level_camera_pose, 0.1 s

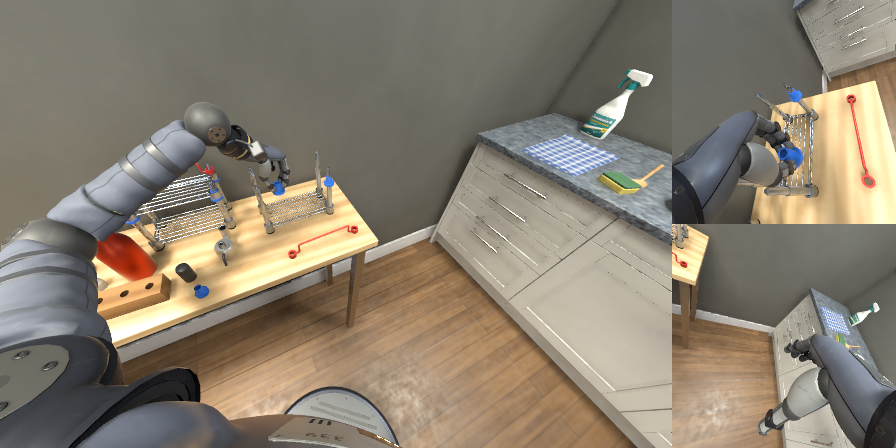R 503 256 86, 0 100 0, 10 0 100, 96, tips 15 -12 123, 21 106 124, 4 106 125, -13 107 122, -28 104 102. L -158 372 482, 0 100 0, -58 0 -82, 12, tips 15 -34 124, 24 -61 125, 6 -60 126, -10 -43 56, -22 -42 51. Camera 577, 0 74 68, 100 0 0
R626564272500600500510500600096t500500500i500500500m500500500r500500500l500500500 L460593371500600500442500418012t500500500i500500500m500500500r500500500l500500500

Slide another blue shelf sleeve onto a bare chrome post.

L466589382499600501447501415000t501485495i498508497m500508497
